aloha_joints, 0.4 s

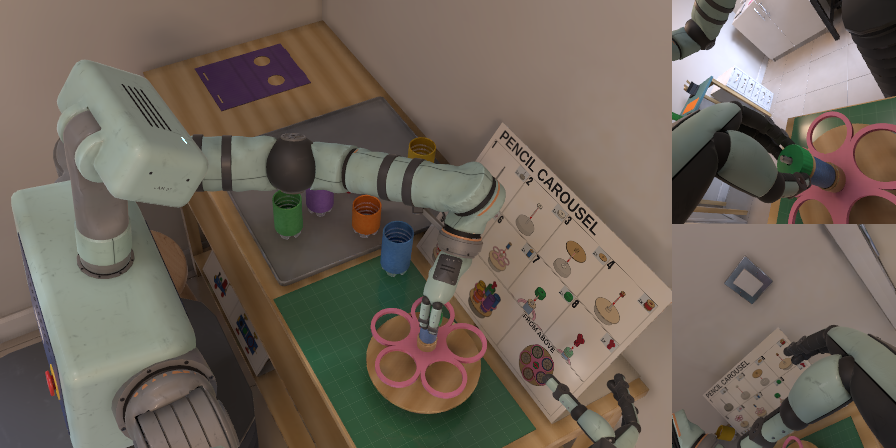R joints 10 79 28 97 -75 66 -131, 494 -403 367, 24 97 -7, 90 -25 -37, 81, tips 13 -10 103, 18 89 104, 3 90 105. L joints 97 3 -48 43 142 -117 -38, 472 -145 181, 0 0 -100, 74 67 0, 25, tips 13 -21 104, 18 -59 105, 3 -58 105. Torso joints 210. Base. Camera 49 -641 1116, 30 58 -75, 89 -45 1
[1.685, 0.055, -0.842, 0.758, 2.476, -2.043, -0.667, 0.31, 0.013, -0.021, 0.104, 0.018, -0.059, 0.105, 0.003, -0.058, 0.105, 0.170, 1.378, 0.493, 1.690, -1.304, 1.155, -2.285, 1.00, 0.013, -0.010, 0.103, 0.018, 0.089, 0.104, 0.003, 0.090, 0.105, 0.210, 0.000, 0.000, 0.000]

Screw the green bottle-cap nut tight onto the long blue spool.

[1.588, 0.206, -0.882, 1.109, 2.230, -1.698, -0.344, 0.38, 0.014, -0.018, 0.104, 0.018, -0.062, 0.105, 0.003, -0.062, 0.105, 0.167, 1.379, 0.496, 1.694, -1.305, 1.153, -2.281, 1.00, 0.013, -0.010, 0.103, 0.018, 0.089, 0.104, 0.003, 0.090, 0.105, 0.210, 0.000, 0.000, 0.000]
